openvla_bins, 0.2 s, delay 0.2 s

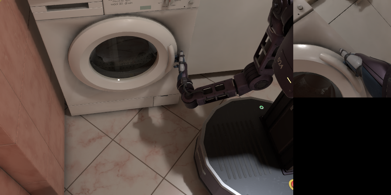R 94 -156 1248, -79 -52 33, 61 -66 44, 0, tips 54 80 67, 19 72 89, 4 74 94, -12 72 90, -26 57 77. Camera 1417, 2 -55 -83

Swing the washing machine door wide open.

128 128 128 128 128 128 0 128 128 128 127 127 127 128 127 127 128 126 127 128 128 128
